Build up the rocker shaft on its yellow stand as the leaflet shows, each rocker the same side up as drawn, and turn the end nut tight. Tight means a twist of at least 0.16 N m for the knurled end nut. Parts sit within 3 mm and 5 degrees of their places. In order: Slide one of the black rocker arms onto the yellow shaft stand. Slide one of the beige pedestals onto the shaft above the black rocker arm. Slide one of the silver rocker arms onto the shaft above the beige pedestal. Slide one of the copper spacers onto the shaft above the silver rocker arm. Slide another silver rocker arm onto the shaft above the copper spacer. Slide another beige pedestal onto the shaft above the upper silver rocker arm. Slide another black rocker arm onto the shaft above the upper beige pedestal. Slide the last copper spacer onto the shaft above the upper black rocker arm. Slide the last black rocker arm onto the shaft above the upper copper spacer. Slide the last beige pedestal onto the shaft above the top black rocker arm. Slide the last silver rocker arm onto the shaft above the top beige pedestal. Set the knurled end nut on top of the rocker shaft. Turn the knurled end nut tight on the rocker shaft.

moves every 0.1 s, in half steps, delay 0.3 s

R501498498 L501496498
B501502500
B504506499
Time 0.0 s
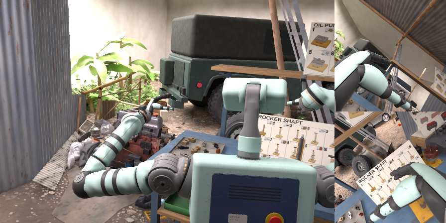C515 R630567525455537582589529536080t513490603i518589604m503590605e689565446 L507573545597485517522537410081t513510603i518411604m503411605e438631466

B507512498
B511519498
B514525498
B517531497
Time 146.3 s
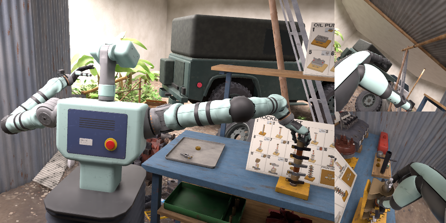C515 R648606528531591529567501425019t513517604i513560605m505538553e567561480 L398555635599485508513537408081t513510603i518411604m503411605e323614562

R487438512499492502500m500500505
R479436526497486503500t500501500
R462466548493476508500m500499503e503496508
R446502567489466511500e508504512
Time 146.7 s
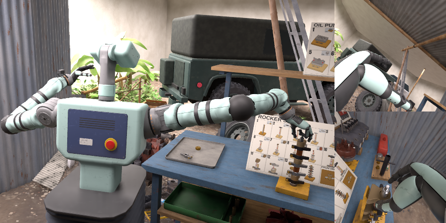C515 R648598528531591529567501426030t513510604i513568605m505537558e566559480 L398555635599485508513537408081t513510603i518411604m503411605e323614562

R443524575488462515500m500500501
R444536573486462518500
R442540568486462518500
R439540564490460515500
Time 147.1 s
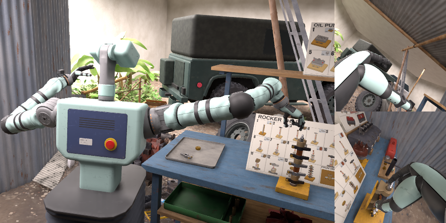C515 R640592539520594528579501439029t513511604i513568605m505536562e566557481 L398555635599485508513537408081t513510603i518411604m503411605e323614562

R434540560491458513500
R429540556494456510500e509510510
R425540550496452509500e506512502
R422538547497452507500e504508501
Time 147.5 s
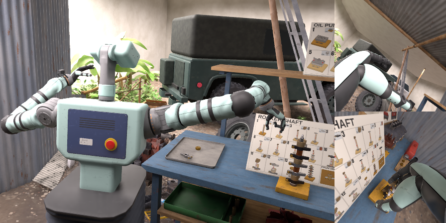C515 R624602556499598521595508469029t513511604i513568605m505537562e569557487 L398555635599485508513537408081t513510603i518411604m503411605e323613562

R419536544500452504500
R416536540503452503500
R415536538503452503500
R413536537503454503500
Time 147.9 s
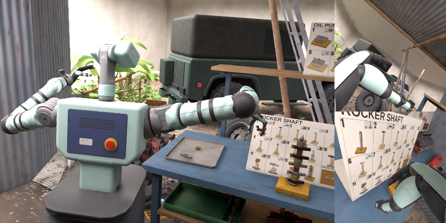C515 R609611567488598514599512499029t513511604i513568605m505537562e570559488 L398555635599485508513537408081t513510603i518411604m503411605e323614562

R414534535505456504500
R414536535507458505500e509508514
R414538535507460505500e513512522
R414538535509460505500
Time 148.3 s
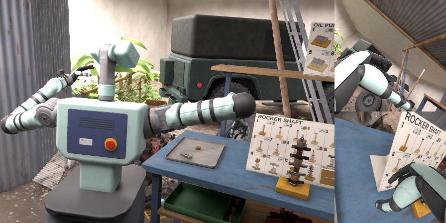C515 R590619576483598510593513535029t513511604i513568605m505537562e571559489 L398555635599485508513537408081t513510603i518411604m503411605e323614562

R416540534512460509500
R421542534515458512500
R430540531519454512500
R440540528522452511500
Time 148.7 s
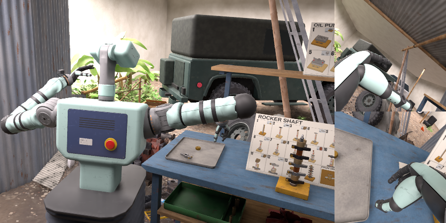C515 R571628584477597508577513563029t513511604i513568605m505537562e573561494 L398555635599485508513537408081t513510603i518411604m503411605e323614562

R444538528520450510500
R446536528517450506500
R448534529514454503500
R451530528508462501500
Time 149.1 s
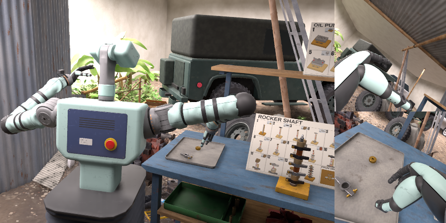C515 R555638591467594510550508586029t513511604i513568605m505537562e575562502 L398555635599485508513537408081t513510603i518411604m503411605e323613562

R464520520504474501500
R479510511502484501500
R490502505
hold
